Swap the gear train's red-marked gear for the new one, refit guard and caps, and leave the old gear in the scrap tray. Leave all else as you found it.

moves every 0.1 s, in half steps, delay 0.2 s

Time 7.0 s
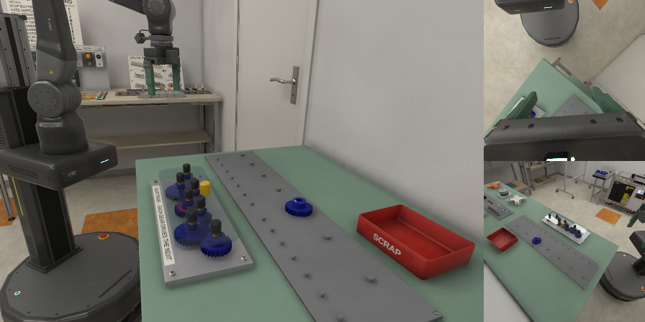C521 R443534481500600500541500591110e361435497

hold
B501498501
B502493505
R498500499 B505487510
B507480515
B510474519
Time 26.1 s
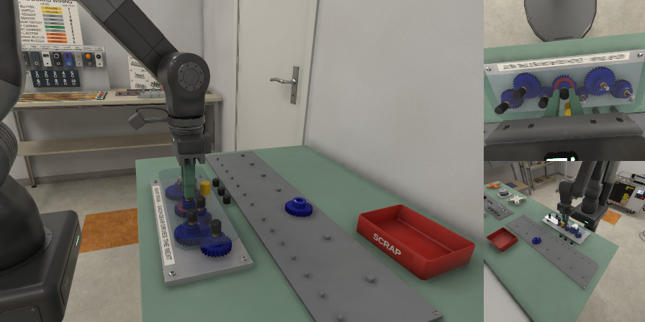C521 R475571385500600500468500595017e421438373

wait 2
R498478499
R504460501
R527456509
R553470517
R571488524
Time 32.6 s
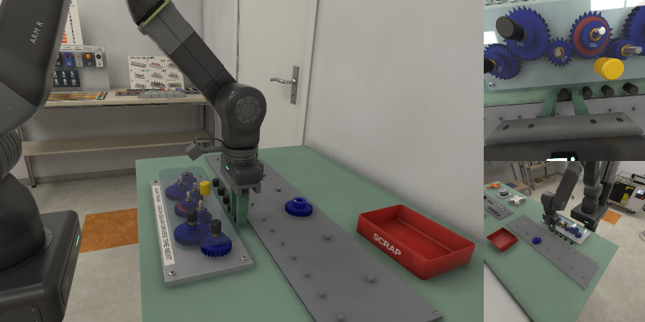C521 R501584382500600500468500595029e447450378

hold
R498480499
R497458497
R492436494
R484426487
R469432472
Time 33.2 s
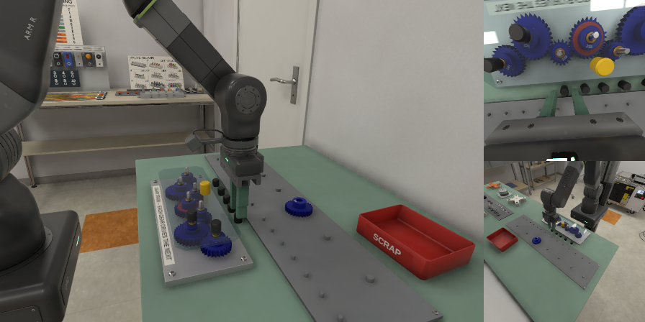C521 R501578381500600500467500595029e444448377

R453448460499500502500
R443470449
R437490444
R437504444
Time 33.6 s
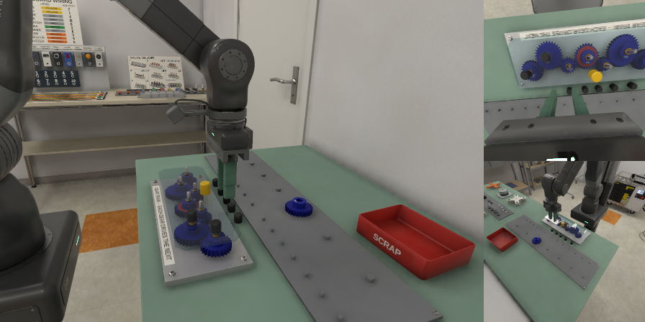C521 R495565376500600500468500595029e430441371

R442512451
R464526471
R488534490
R500528500
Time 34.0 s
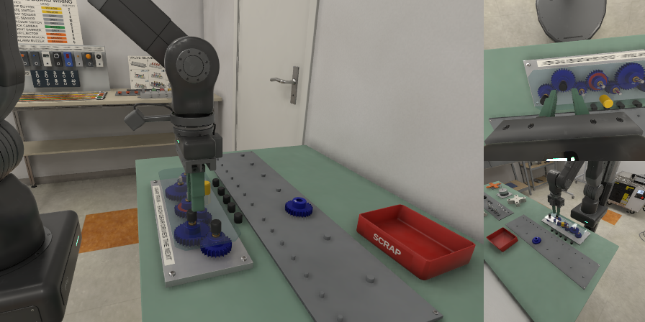C521 R481566363500600500468500595029e421437365

R500514500
R499504502
hold
hold
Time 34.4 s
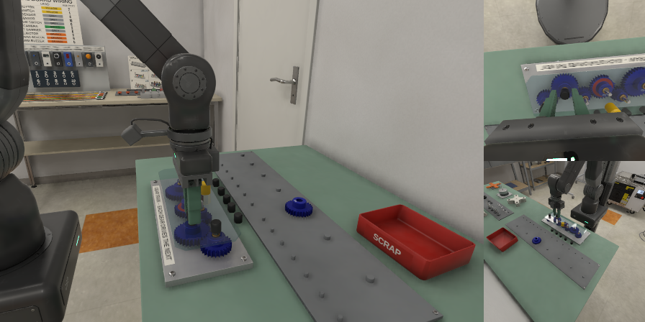C521 R481571363500600500467500595029e425439366

R500498500500500500471
hold
hold
hold
R498500499
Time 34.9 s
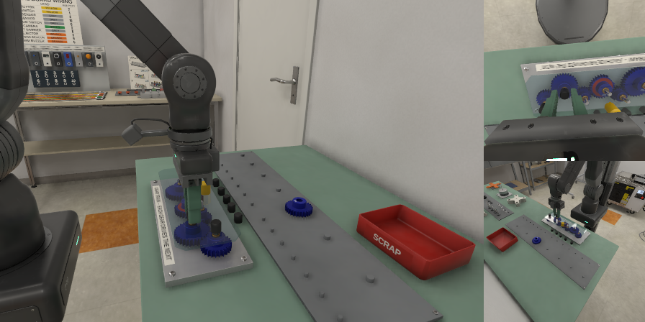C521 R481571363500600500467500595018e425439366

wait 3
R498478499
R504460501
R531462509
R559478519
R577494526
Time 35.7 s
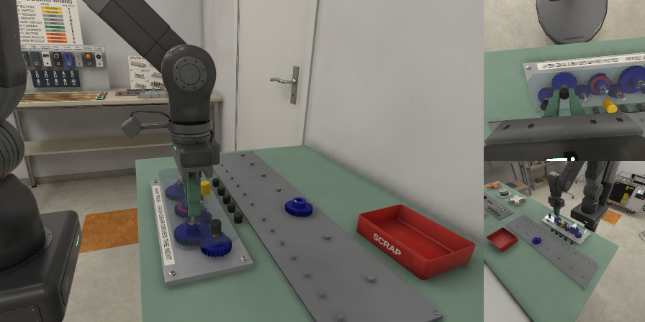C521 R481567363500600500467500595017e421437365

R577506526
R568526524
R556546520
R536562513
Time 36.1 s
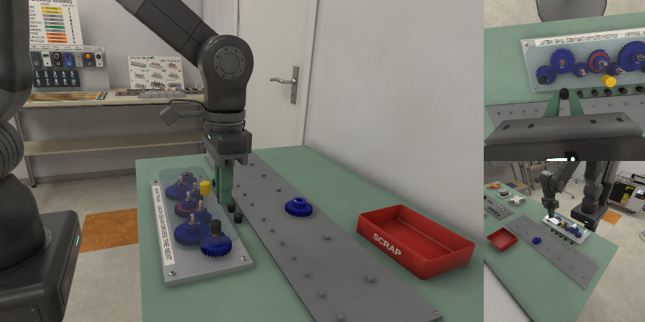C521 R496565368499600500467500595017e431441368

R518566507
R504556501
R498540499
R498522499
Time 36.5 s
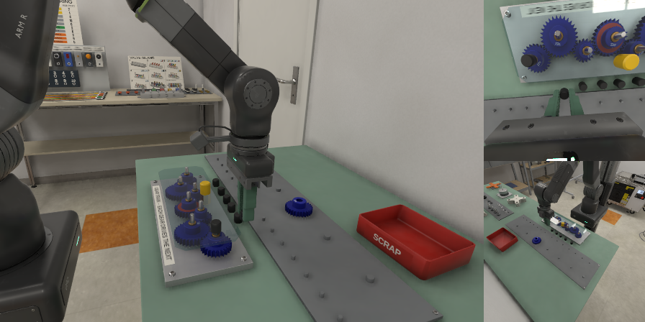C521 R505577372499600500467500595017e445448372

R498510499501500498512
hold
R497500500
hold
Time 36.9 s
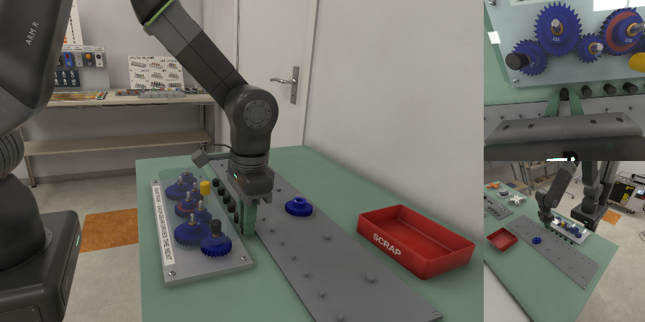C521 R505583371500600500467500595017e450450373

hold
hold
R498480499
R498458499
R495440496
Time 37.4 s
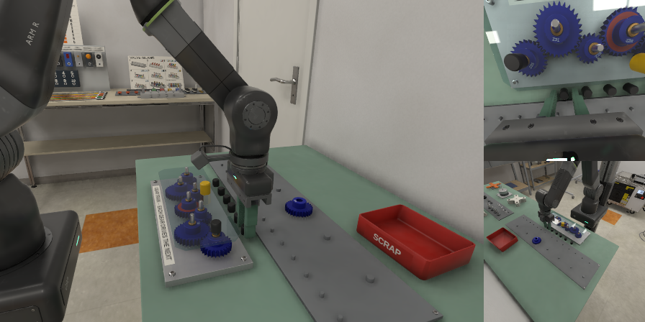C521 R505584371500600500467500595029e450450373

R491432492
R482436481
R472446467
R462464454
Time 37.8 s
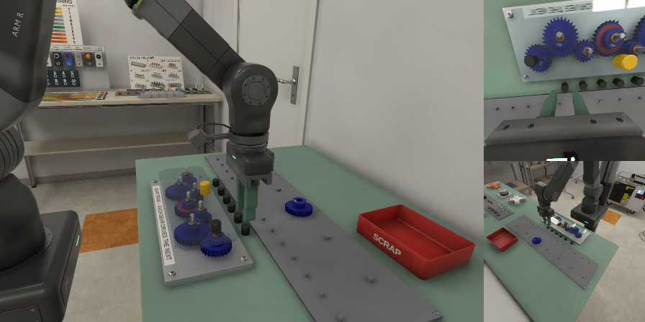C521 R504572371500600501467500595029e441445371

R457484448
R456502446
R460512450
R475524470
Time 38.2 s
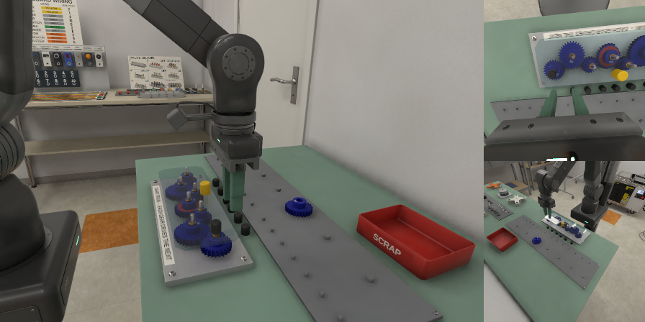C521 R497564361500600501467499595029e431440365

R492534491
R500528500
R500514500
hold
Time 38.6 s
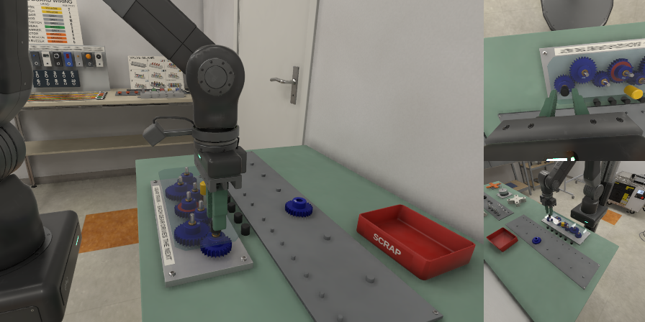C521 R492569354500600501467499595029e432441363

R497500500
R499500502498500499471
hold
R499498502500500500500
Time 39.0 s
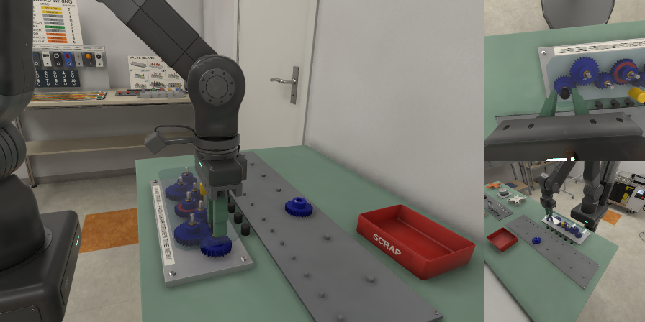C521 R492571354500600501467500595029e433441363

hold
R498498499
hold
hold
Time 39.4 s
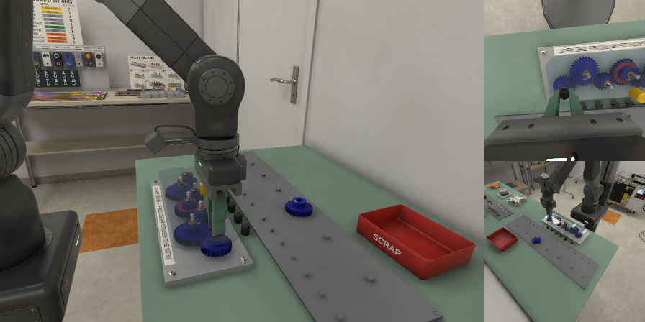C521 R492571355500600500467500595017e433441364

hold
R498478499
R504458501
R532460511
R562482522
R572516525
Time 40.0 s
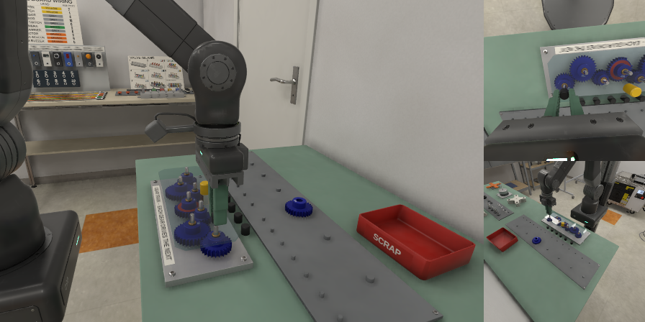C521 R493566355501600500467500595017e430440363

R562544522
R540564514
R518572507
R503560503
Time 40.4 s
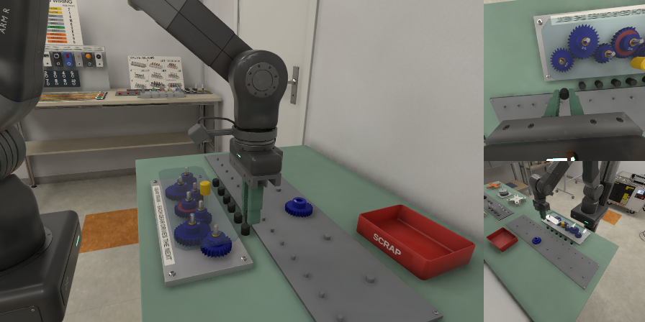C521 R506569359500600500467500595017e441445366

R497540500
R497522500
R498512499500500500512
hold
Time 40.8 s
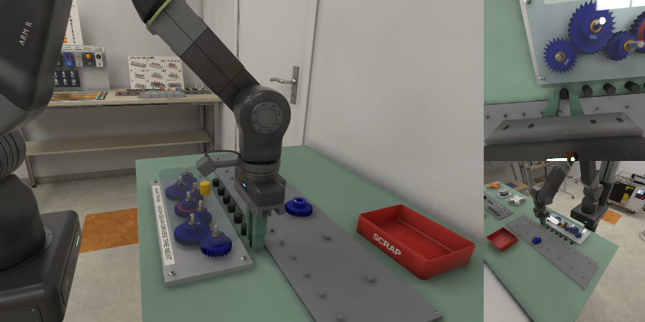C521 R509583360500600500467500595017e452451368

hold
hold
hold
hold
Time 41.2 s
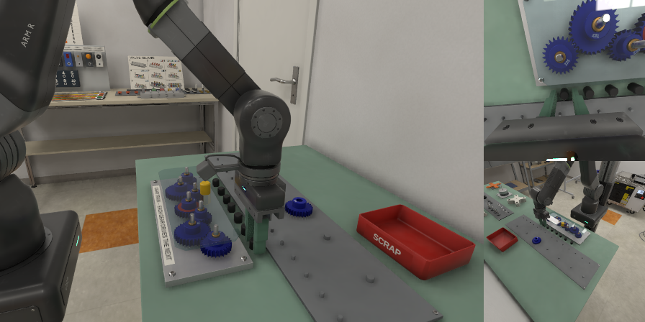C521 R509584360500600500467500595029e453451368

R497478500
R497456500500500500503
R495432503
R490416510
R481410521
R471416533
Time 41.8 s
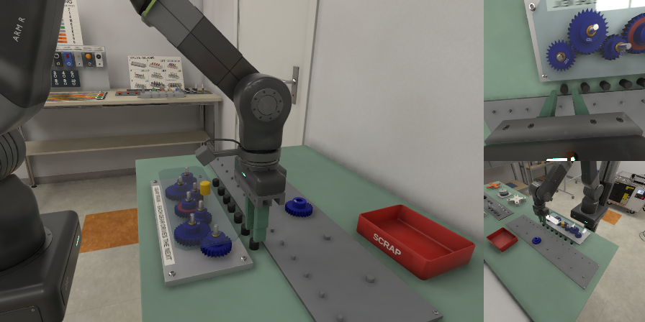C521 R508575361500600500467500595029e447448367

R458436549
R445456561
R439478569
R438492574
